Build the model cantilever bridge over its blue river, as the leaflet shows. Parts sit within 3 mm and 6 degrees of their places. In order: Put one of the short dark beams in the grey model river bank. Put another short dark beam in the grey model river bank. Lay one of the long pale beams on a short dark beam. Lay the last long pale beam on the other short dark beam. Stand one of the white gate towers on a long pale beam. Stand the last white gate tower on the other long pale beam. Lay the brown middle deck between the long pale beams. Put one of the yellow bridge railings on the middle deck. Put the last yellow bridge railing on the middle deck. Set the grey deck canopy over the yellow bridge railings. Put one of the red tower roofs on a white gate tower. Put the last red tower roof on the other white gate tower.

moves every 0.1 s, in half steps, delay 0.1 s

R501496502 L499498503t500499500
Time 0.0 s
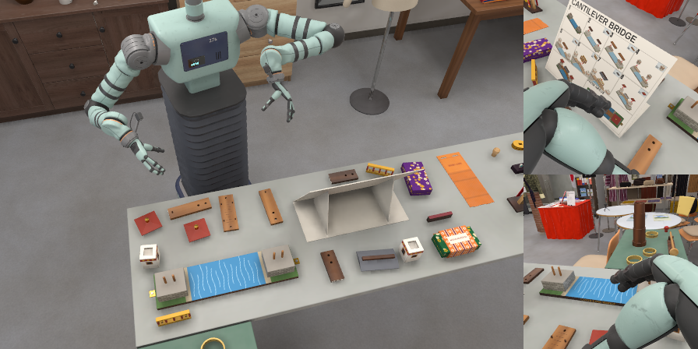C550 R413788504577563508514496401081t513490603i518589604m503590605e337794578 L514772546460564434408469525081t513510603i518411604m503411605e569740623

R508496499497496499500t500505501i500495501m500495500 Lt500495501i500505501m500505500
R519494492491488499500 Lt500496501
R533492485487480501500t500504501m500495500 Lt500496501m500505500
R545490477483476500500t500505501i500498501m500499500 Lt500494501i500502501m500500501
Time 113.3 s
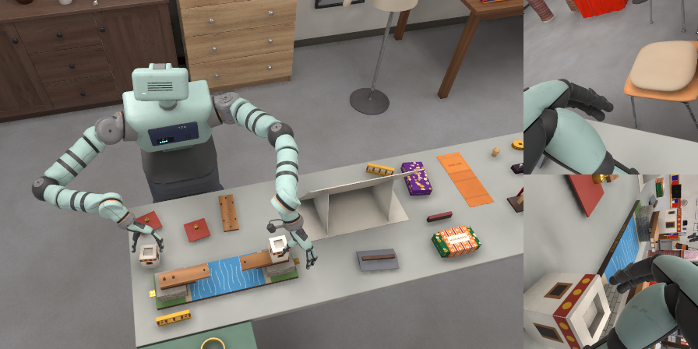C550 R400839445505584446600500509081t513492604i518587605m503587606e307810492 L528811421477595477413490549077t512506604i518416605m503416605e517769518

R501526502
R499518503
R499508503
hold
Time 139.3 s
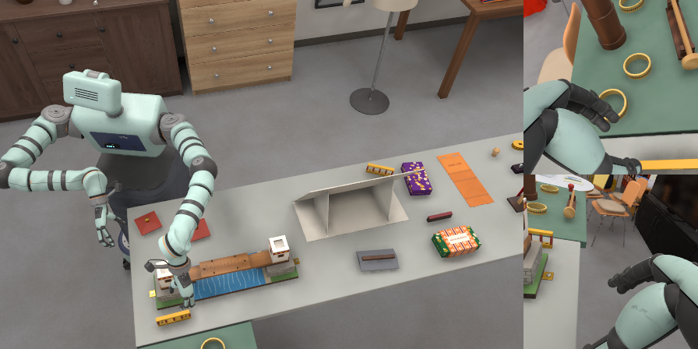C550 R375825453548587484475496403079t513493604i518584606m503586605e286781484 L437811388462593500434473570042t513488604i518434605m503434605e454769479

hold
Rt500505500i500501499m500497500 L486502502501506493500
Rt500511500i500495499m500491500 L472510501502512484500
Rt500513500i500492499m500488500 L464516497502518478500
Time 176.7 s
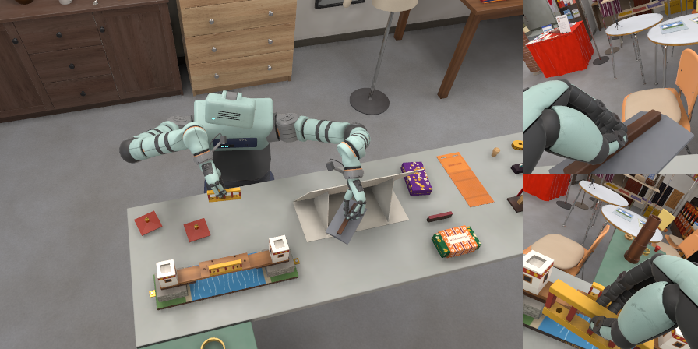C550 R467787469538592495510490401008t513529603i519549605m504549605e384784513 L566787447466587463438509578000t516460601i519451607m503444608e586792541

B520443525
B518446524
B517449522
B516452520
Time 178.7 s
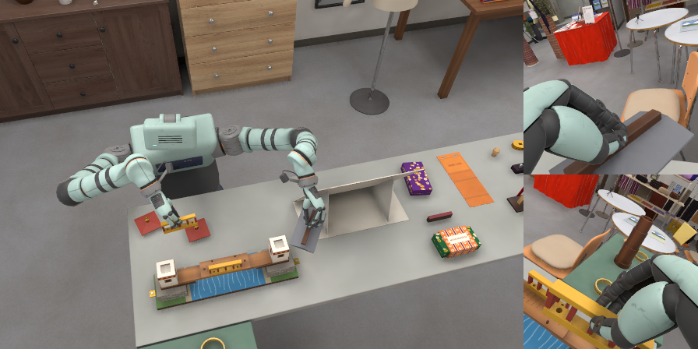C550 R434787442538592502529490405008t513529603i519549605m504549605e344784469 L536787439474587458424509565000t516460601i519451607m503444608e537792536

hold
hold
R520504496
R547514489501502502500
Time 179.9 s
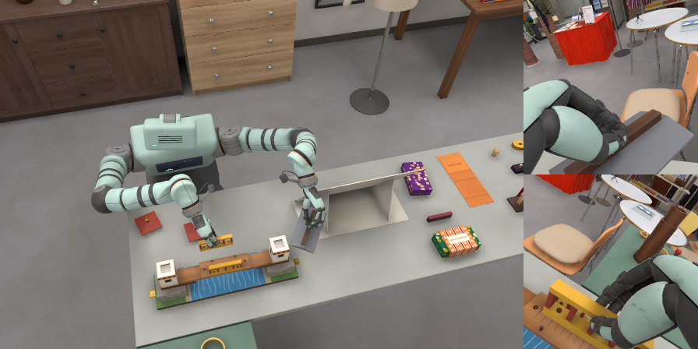C550 R466809434533594504524496403008t513529603i519549605m504549605e374792464 L536787439474587458424509564000t516460601i519451607m503444608e537792536

R506548500
R499528503
R497510503500500500500
hold
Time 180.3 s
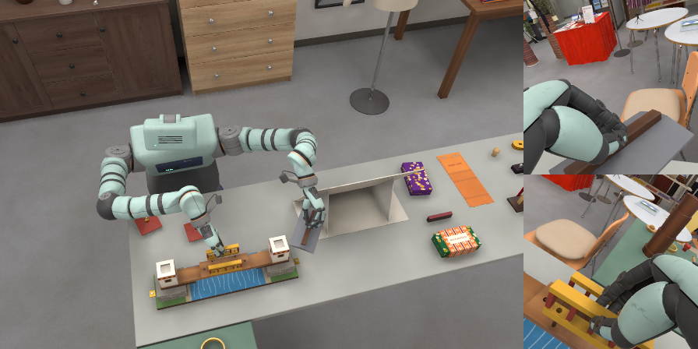C550 R468818434533594504524496403008t513529603i519549605m504549605e374796463 L536787439474587458424509565000t516460601i519451607m503444608e537792536

hold
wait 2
R496496500
hold
hold
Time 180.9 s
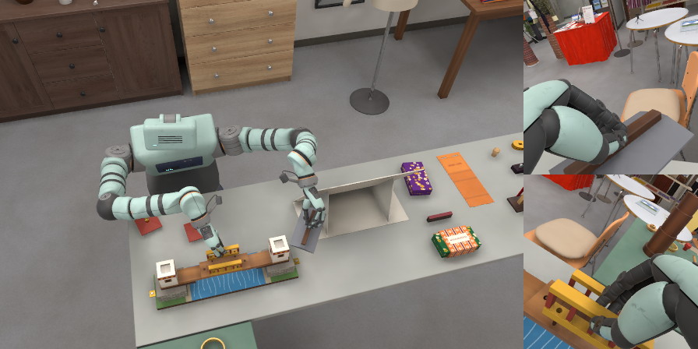C550 R468819434533594504524496403008t513529603i519549605m504549605e374796463 L536787439474587458424509565000t516460601i519451607m503444608e537792536

hold
R497498503
R497502503500502500500
R496506502
R497506503497502499500
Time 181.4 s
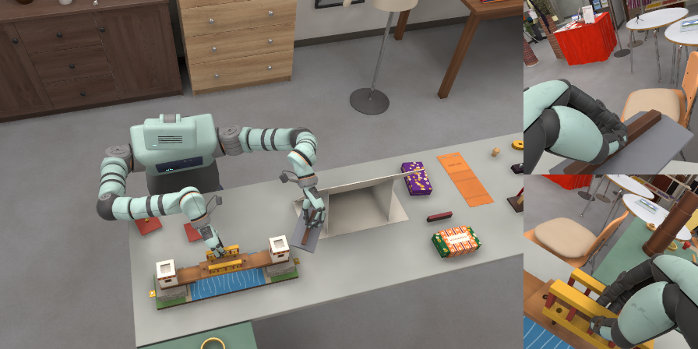C550 R467820433533594504523496403008t513529603i519549605m504549605e374797463 L536787439474587458424509565000t516460601i519451607m503444608e537792536

R497506503
R497506503
R496508502
R496508502
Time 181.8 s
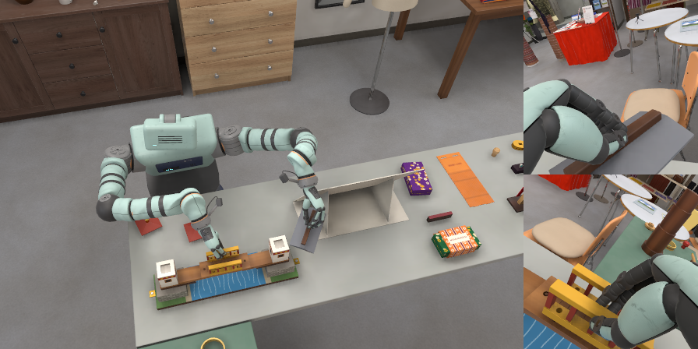C550 R467822434534594502522494403008t513529603i519549605m504549605e374798462 L536787439474587458424509565000t516460601i519451607m503444608e537792536

R497508503
R497506503
hold
R498498501
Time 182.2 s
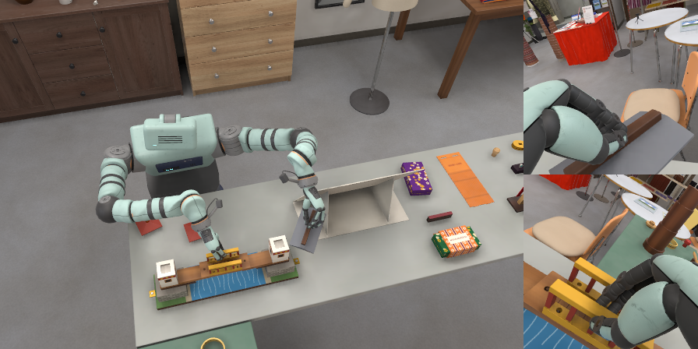C550 R467824434534594503523495403008t513529603i519549605m504549605e373799462 L536787439474587458424509565000t516460601i519451607m503444608e537792536

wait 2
Rt501511496i499494498m500495498
Rt500503499i500498499m500498499
Rt500499500i500501500m500501500
Rt500499500i500502500m500502500
Rt500499500i500502500m500502500
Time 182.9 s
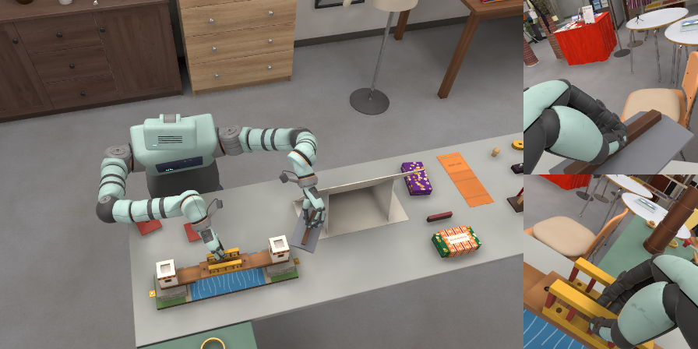C550 R467824434534594503523495403011t513527604i519550605m504550605e373799462 L536787439474587458424509565000t516460601i519451607m503444608e537792536

Rt500498500i500502500m500502500
Rt500493500i500507500m500506500
Rt500487500i500512500m500512500
Rt500484501i499516500m499514500
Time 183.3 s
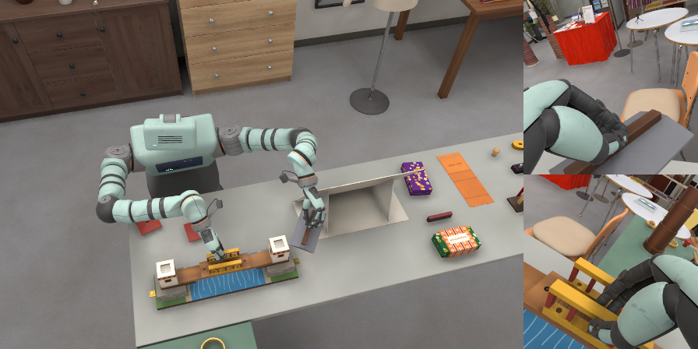C550 R467824434534594503523495403019t513523604i519555605m504555605e373799462 L536787439474587458424509565000t516460601i519451607m503444608e537792536

Rt500489501m499512500
hold
Rt500497500
Rt500499500
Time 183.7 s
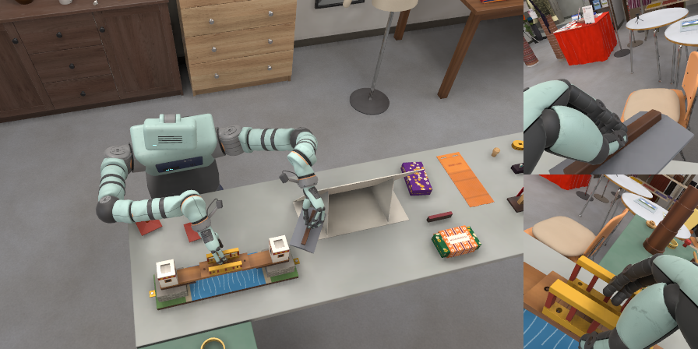C550 R467824434534594503523495403045t513511605i518569605m504568605e373799462 L536787439474587458424509565000t516460601i519451607m503444608e537792536

hold
R497492503
R496480502
R494462502500498500500
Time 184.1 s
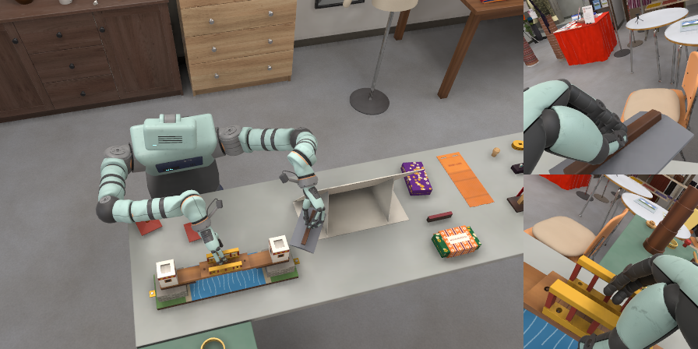C550 R467823434534594503523495403047t513510605i518569605m504569605e373798462 L536787439474587458424509565000t516460601i519451607m503444608e537792536

R485442506496492502500
R473432509493486503500
R464442512487478505500
R456460514485472506500
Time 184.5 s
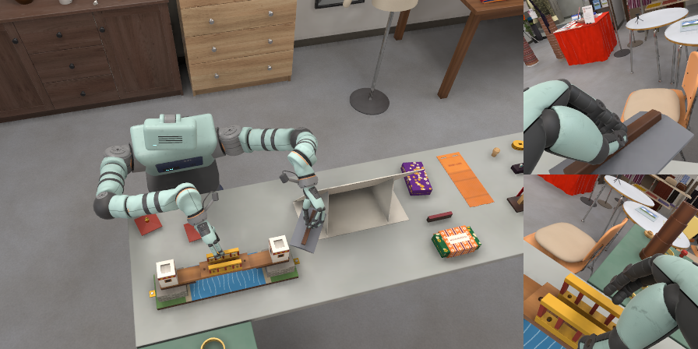C550 R464811435532595501530491405047t513510605i518569605m504569605e369794463 L536787439474587458424509565000t516460601i519451607m503444608e537792536

R454474514483472507500
R454484514482474509500
R454488514482474509500
R455490512482474509500 L492496501500502500500
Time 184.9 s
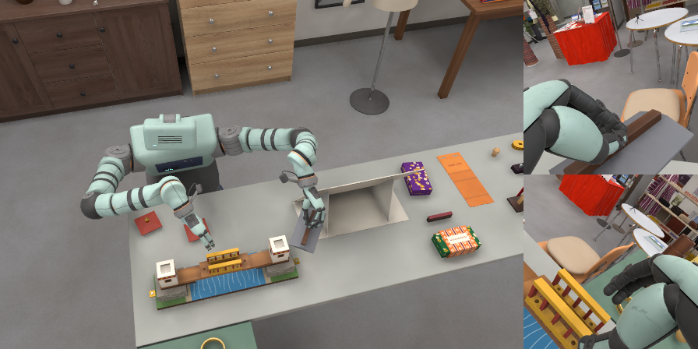C550 R455807437527596495548483414047t513510605i518569605m504569605e361794462 L536787439474587458424509565000t516460601i519451607m503444608e537792536

R453494511481474512500 L469498498501508497500
R453498511481474512500 L441502494502514495500
R451502511481474512500 L416506491501520493500
R448504510480474510500 L401510486501526493500
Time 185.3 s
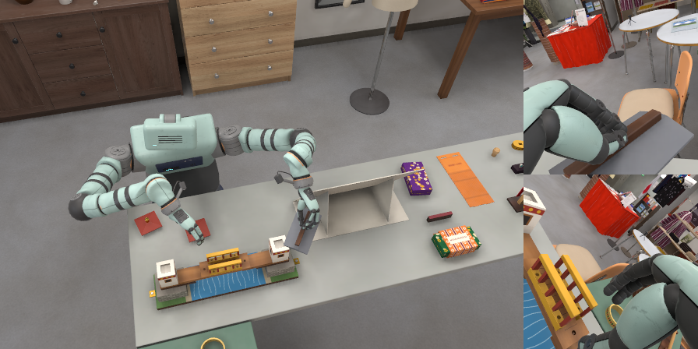C550 R444807439520597485568475431047t513510605i518569605m504569605e348797462 L528788438473588461429510570000t516460601i519451607m503444608e536792534

R444508510482474509500 L396514484502528495500
R442514511484474509500 L394516485501528493500
R437518510484474509500 L395516487503528492500
R437520510483472507500 L397518486504528494500
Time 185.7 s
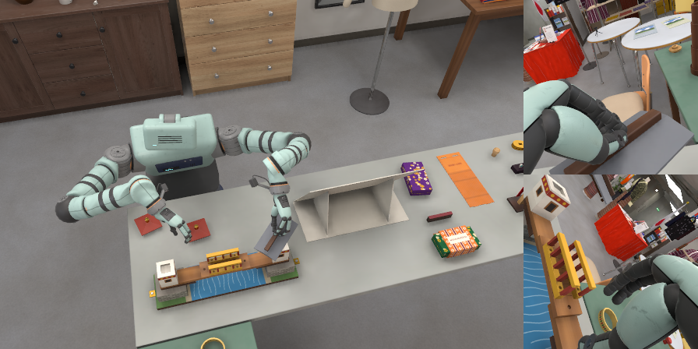C550 R433809440518595476580472447047t513510605i518569605m503569605e338801463 L508792435471590467444512582000t516460601i519451607m503444608e534792529

R442522511487474505500 L399522485502526495500
R449524508491478504500 L401526486501526493500
R462526507493484503500 L404532487501526493500
R476526505494490502500 L409538488502524495500
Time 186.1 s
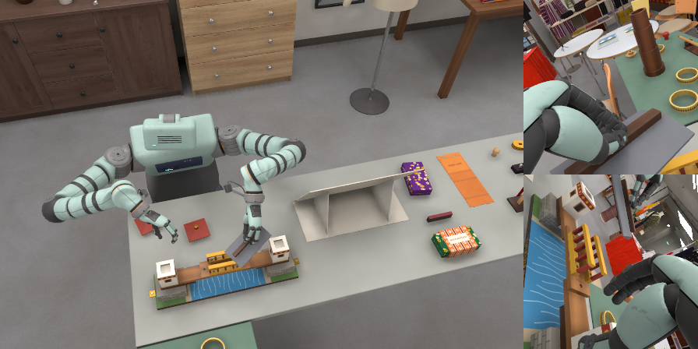C550 R419815442520593468590470469047t513510605i518569605m503569605e321809469 L483798431470592476465513593000t516460601i519451607m503444608e527793517

R489514505 L429548490500520496500
R497502503500498500500 L455554495501514497500
L478542500
L494524502
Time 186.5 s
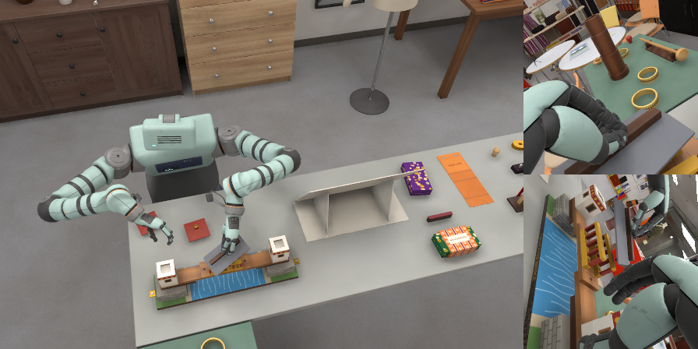C550 R417818442521592467591470472047t513510605i518569605m503569605e319811470 L469808429470594481477512597000t516460601i519451607m503444608e524796513

L500508504
R501496502 Lt500491496m500504499
Li500502500m500501500
hold
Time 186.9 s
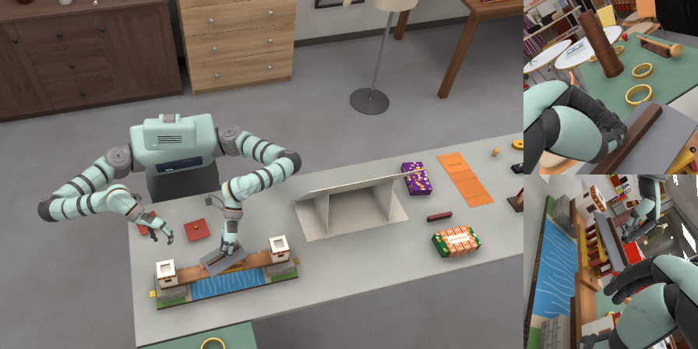C550 R417818442521592468591470472047t513510605i518569605m503569605e319811470 L469812429470593481478512597000t515456600i519450607m503448607e525798512

Lt501495497
hold
R499496503
L499492503t498517505i499500498m500501498
R501498502 L499480503502496499500t498523505i499495498m500495498
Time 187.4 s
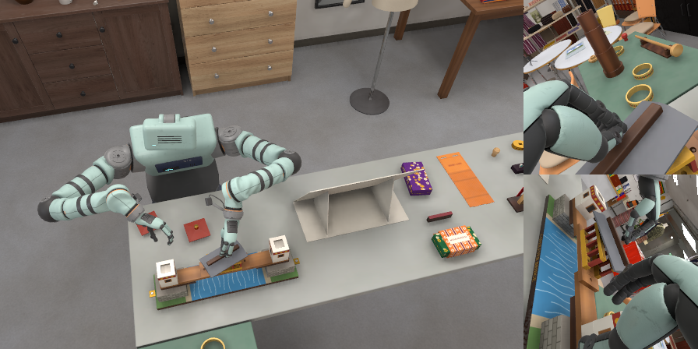C550 R417818442521592468591470472047t513510605i518569605m503569605e319811470 L469812429470593481478512597000t515457600i519450607m503448606e525798512

L500474500505490496500t498525505i500489499m500489499
L497478499510482492500t499522502i499484499m500487500
R499496503 L497482499513476488500m500489500
L497486499513476488500
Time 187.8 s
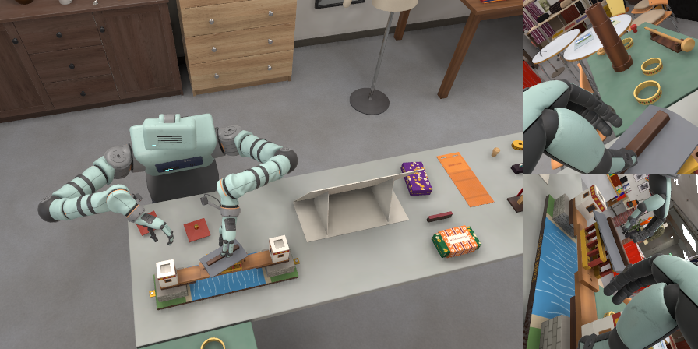C550 R417818442520592468591470472047t513510605i518569605m503569605e319811470 L469808428477596484466507594035t513484605i518436605m503436605e519791510

L497488499513474488500i500498500
L499490498514474488500
L499492498513476488500
L497496499510480492500
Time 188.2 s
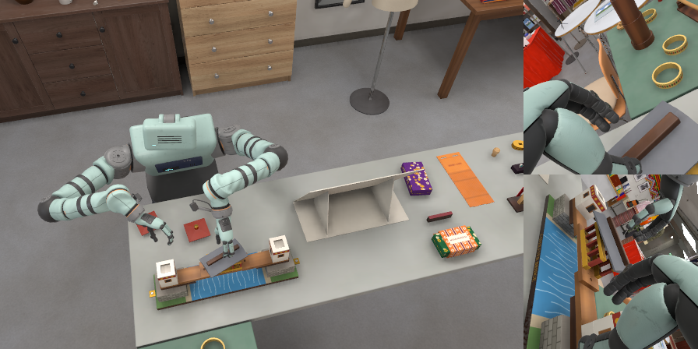C550 R417818442521592468591470472047t513510605i518569605m503569605e319811470 L469806428486599490451502587041t513487605i518434605m503433605e512785508

L498502501508486493500
L501510502505492496500
L501512502
hold
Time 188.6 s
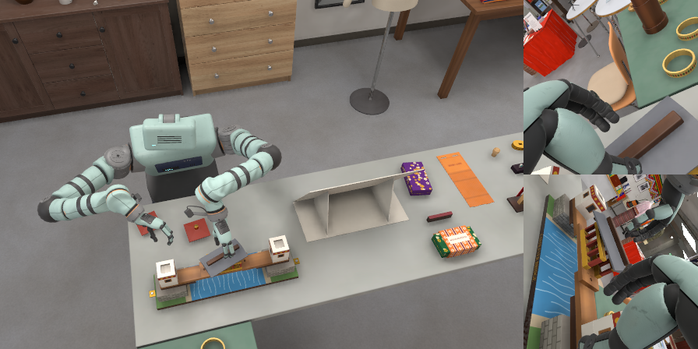C550 R417818442521592468591470472047t513510605i518569605m503569605e319811470 L469809427491599494443500582041t513488605i518434605m503433605e506783505

hold
hold
L500510504t500494500i500505500m500504500
L499524503t500489500i500510500m500510500
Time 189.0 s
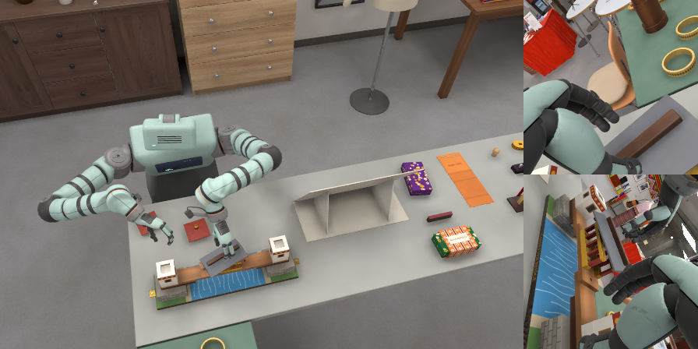C550 R417818442521592468591470472047t513510605i518569605m503569605e319811470 L468809427491599494443500582041t513488605i518434605m503433605e507783505

L501526502t500487500i500512500m500512500
L501520502t500488500i500512500m500512500
L502512504t500498499i500503499m500501499
L502506504t501492497i500506498m500503499
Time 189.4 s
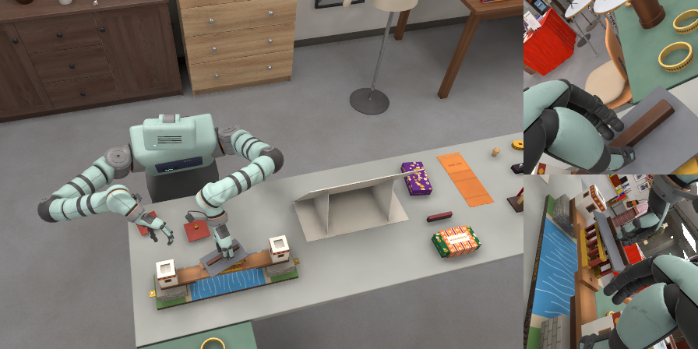C550 R417818442521592468591470472047t513510605i518569605m503569605e319811470 L468815427491599494443500582015t513474605i518447606m503446605e508785505

Lt500497500i500503500m500504500
Lt500494499i500505499m500503500
Lt501489497i499509498m501504499
Lt502483493i499512495m501504497
